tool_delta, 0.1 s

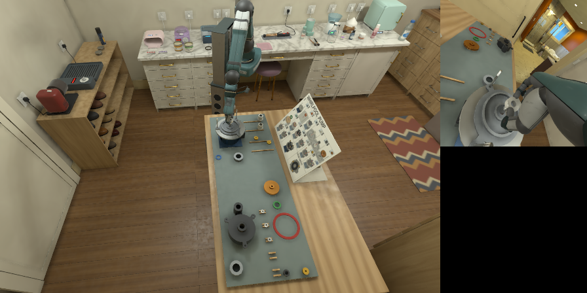R 55 871 884, 8 100 -3, -34 0 -94, 14, tips 18 26 107, 17 66 108, 6 45 63. Base. Camera 1921, 0 78 63, 100 0 0

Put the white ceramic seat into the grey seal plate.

R500499503500500500486t500505498i501494498m500500500 B500500500
